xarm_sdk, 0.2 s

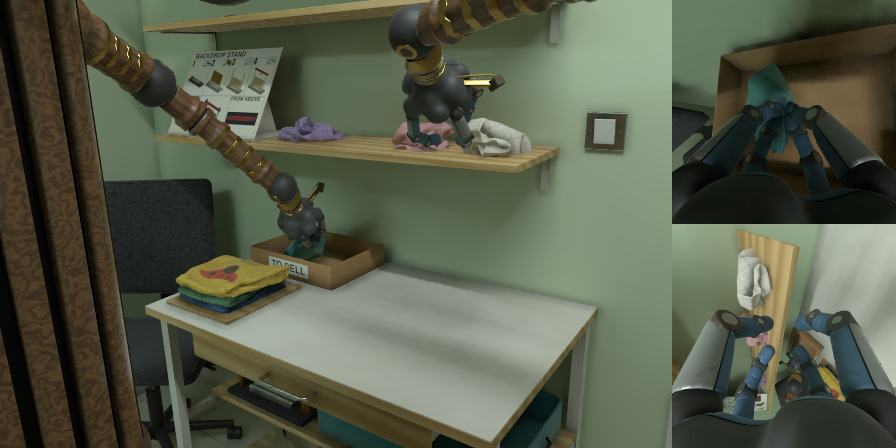R 683 -203 478, 77 16 -61, -57 61 -56, 49, tips 0 -34 179, 35 0 179, 0 34 179, -35 0 179. L 912 368 88, 65 23 -72, 53 -81 23, 3, tips 0 11 182, 12 -2 182, 3 -12 180, -11 2 180. Base. Camera -357 -725 617, 76 59 -28, 61 -79 -4
right.set_servo_cartesian([682.8, -203.3, 478.4, -137.8, 34.1, -109.8])
right.set_gripper_position(213)
right.move_thumb(0.0, -34.1, 179.4)
right.move_index(34.8, 0.3, 179.1)
right.move_middle(-0.1, 34.4, 178.8)
right.move_ring(-34.7, 0.0, 179.1)
left.set_servo_cartesian([911.7, 368.1, 88.3, 162.6, -40.8, 44.8])
left.set_gripper_position(15)
left.move_thumb(0.0, 10.6, 181.8)
left.move_index(11.9, -2.1, 181.6)
left.move_middle(2.5, -12.5, 180.0)
left.move_ring(-10.7, 1.8, 180.5)
base.move(0.0, 0.0, 0.0)

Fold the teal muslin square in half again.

right.set_servo_cartesian([683.1, -203.8, 478.1, -137.8, 34.2, -109.8])
right.set_gripper_position(215)
right.move_thumb(0.0, -33.6, 179.3)
right.move_index(34.4, 0.3, 179.0)
right.move_middle(-0.1, 34.5, 178.8)
right.move_ring(-34.4, 0.0, 179.1)
left.set_servo_cartesian([913.9, 345.2, 74.5, 167.9, -42.6, 42.1])
left.set_gripper_position(0)
left.move_thumb(0.0, -11.0, 169.3)
left.move_index(-16.1, -0.1, 164.1)
left.move_middle(-0.4, 12.0, 164.5)
left.move_ring(14.3, -0.2, 163.9)
